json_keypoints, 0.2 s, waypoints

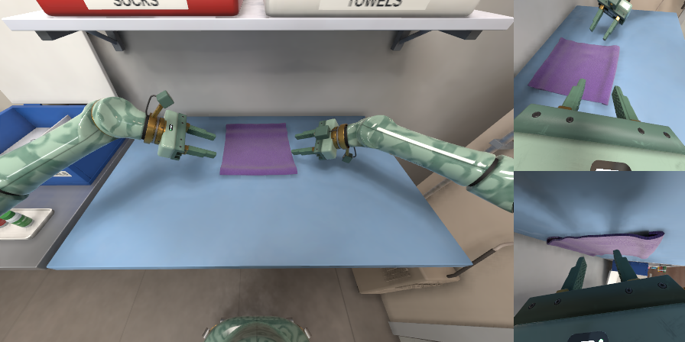R 638 -135 852, 40 74 -54, -91 27 -31, 50. L 563 127 914, 24 -80 -56, -97 -13 -22, 50. Base. Head 0 50. Camera 206 0 1230, 64 0 -77, 0 -100 0
{"right": {"points": [589.7, -223.8, 916.9, 670.1, -144.7, 863.0, 606.4, -125.6, 841.4]}, "left": {"points": [534.7, 222.1, 980.8, 529.7, 122.0, 906.2, 597.0, 131.2, 921.8]}, "base": [0.0, 0.0, 0.000], "head": [-0.001, 0.873]}

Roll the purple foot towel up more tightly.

{"right": {"points": [586.0, -214.5, 915.7, 653.2, -126.4, 858.1, 586.1, -110.6, 846.3]}, "base": [0.1, 0.0, 0.000]}
